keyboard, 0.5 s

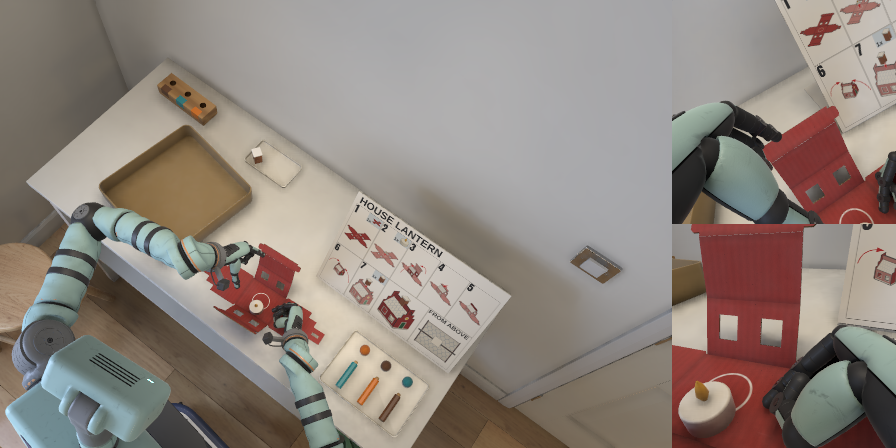R -46 1541 465, -62 66 42, 57 0 82, 0, tips 18 37 68, 16 34 101, 5 36 63. L -107 1369 509, 29 94 -20, -57 -1 -82, 58, tips 13 8 104, 13 -87 104, 5 -37 63. Base. Camera 1549, 6 91 42, 100 -7 0

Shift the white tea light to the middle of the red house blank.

L> a6 f35 w3 k6 e11 l5 x24 thumb 0 -10 0 index 1 9 0
